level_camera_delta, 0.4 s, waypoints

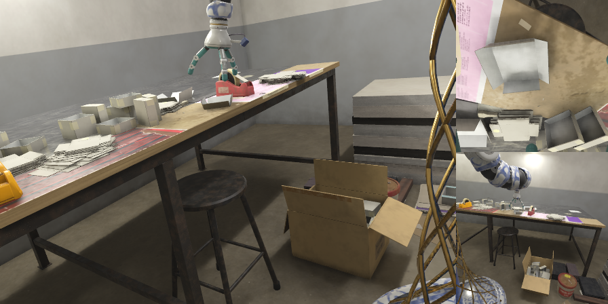R -58 118 1191, -21 98 2, -66 -13 -74, 142, tips 0 -94 139, 81 46 140, -81 46 140. Camera 1009, -5 32 95, 99 15 0

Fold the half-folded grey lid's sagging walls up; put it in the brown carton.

R508521533503487505500t500500500i500500500m500500500
